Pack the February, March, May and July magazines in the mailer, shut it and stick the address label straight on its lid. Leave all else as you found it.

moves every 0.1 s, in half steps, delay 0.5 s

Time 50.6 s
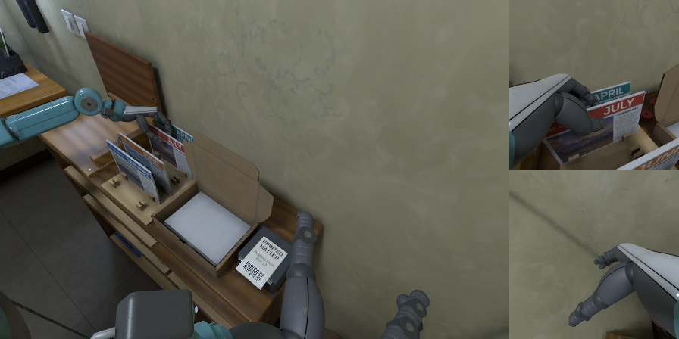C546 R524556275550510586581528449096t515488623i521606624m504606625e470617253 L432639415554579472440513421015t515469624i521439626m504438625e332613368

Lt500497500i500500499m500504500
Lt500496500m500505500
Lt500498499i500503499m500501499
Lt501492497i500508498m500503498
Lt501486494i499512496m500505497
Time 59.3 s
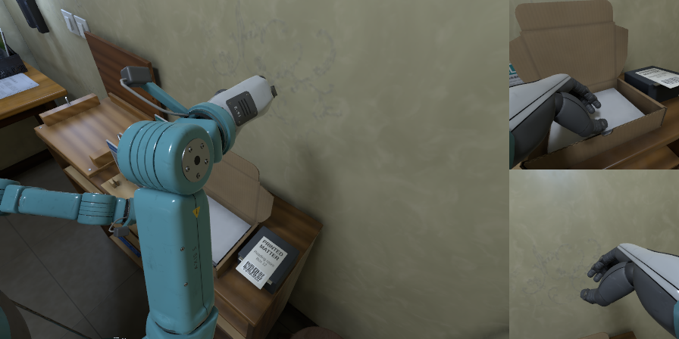C546 R492561351484555582586467539026t515526625i521567626m504568625e477603258 L462657342558578477441520422023t516473624i521434626m504435625e347633346

R504552514490490494500e506488499
R505530507494494498500e503492500
R502514504e503496500
hold
hold
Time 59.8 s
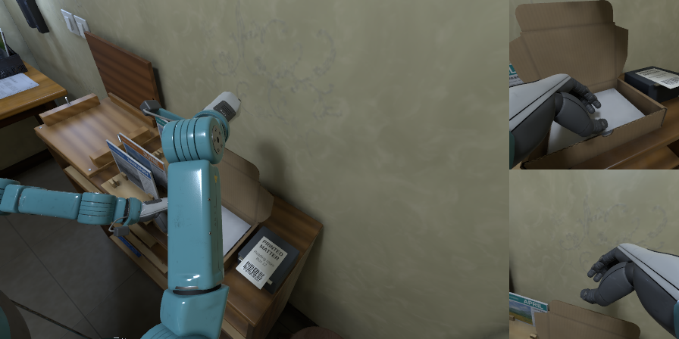C546 R480587369472575560563467571026t515526625i521567626m504568625e481595259 L462657342558578477441520422023t516473624i521434626m504435625e347633346

hold
R499514502
R493532505
R491552508500500497500
R489558509
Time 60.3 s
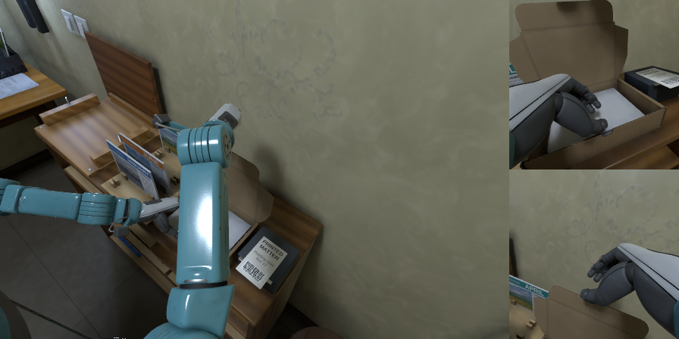C546 R481595371471579554558469576026t515526625i521567626m504568625e482593259 L462657342558578477441520422023t516473624i521434626m504435625e347633346

R491546508
R495526506
R499512502
R500504500
hold
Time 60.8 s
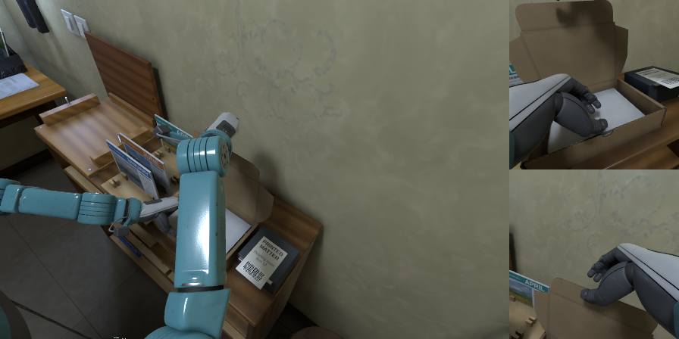C546 R479603373472579554558469575026t515526625i521567626m504568625e480597259 L462657342558578477441520422023t516473624i521434626m504435625e347633346

hold
Rt500506500i500494500m500496500
hold
Ri500494500m500496501
Rt500505500i500494500m500496501
Rt500505500i500494500m500495500
Rt500505500i500493500m500494500
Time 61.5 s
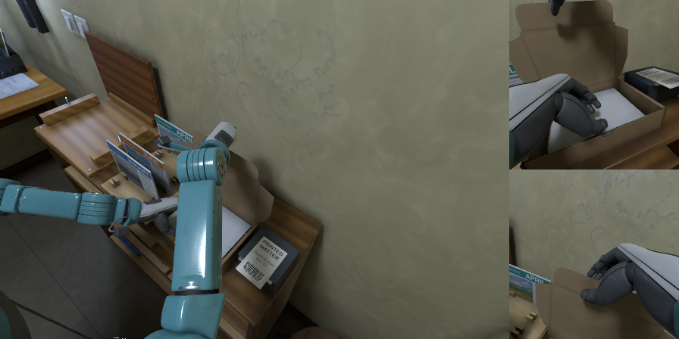C546 R479609374472579554558469575026t515526625i521567626m504568625e479600259 L462657342558578477441520422023t516473624i521434626m504435625e347633346

Rt500505500i500493500m500494500
Rt500505500m500494500
Rt500505500i500497499m500494500
Rt500502499i500494498m500499499
Rt501511496i499489496m500498498
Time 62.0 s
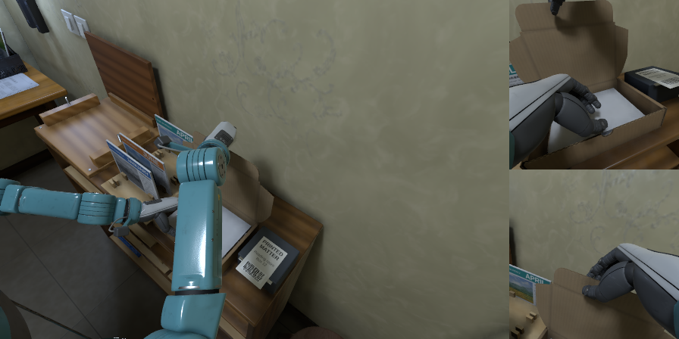C546 R479609374472579554558469575011t515534625i521558626m504561626e479600259 L462657342558578477441520422023t516473624i521434626m504435625e347633346

Rt502520492i498486495m500496497
Rt503528488i498485493m500494497
hold
R500500500503500497500t503525489i499483492 L497492500
R498500496507500495500t502524490i499482492m501495498 L494480501
